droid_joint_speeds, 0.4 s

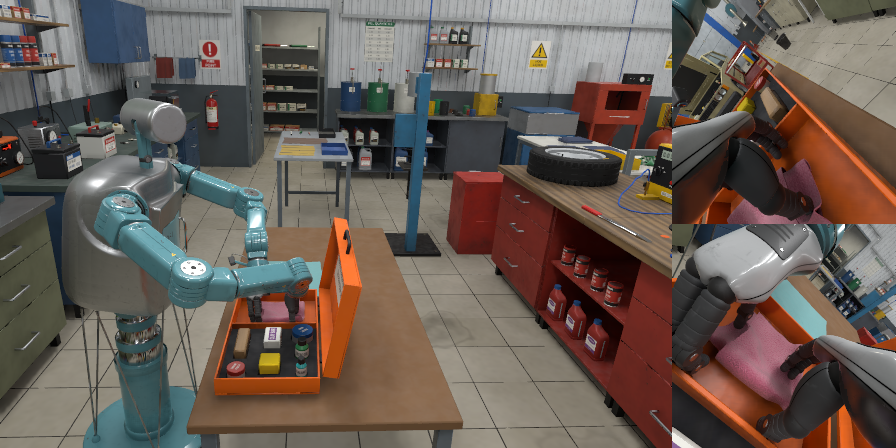R joints 76 43 -77 78 108 -64 -66, 530 -190 831, 0 1 -100, 0 100 1, 66, tips 15 8 124, 21 89 125, 4 88 125. L joints 82 -4 -95 79 70 -45 -6, 427 -187 832, 12 -2 -99, 0 100 -2, 65, tips 15 -5 124, 21 -89 125, 4 -81 125. Torso joints 259. Base. Camera 563 -1436 1580, 7 94 -34, 100 -6 3

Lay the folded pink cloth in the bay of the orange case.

[0.00, 0.00, 0.00, 0.00, 0.00, 0.00, 0.00, 0.25, 0.000, -0.003, 0.001, 0.000, -0.003, 0.000, 0.000, 0.000, 0.000, 0.00, 0.00, 0.00, 0.00, 0.00, 0.00, 0.00, 0.22, 0.000, 0.000, 0.000, 0.000, -0.003, 0.000, -0.002, -0.017, -0.001, 0.000, 0.000, 0.000, 0.000]
